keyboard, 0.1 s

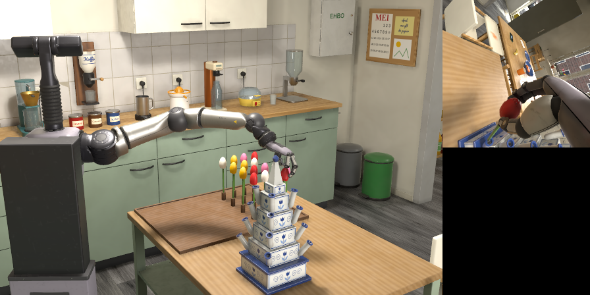R 209 571 1607, 4 97 -25, 90 -14 -42, 25, tips 13 19 104, 20 56 105, 5 57 105, -8 35 49. Base. Camera 833, 0 28 96, 100 1 0

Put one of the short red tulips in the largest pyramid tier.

> f1 s1 x15
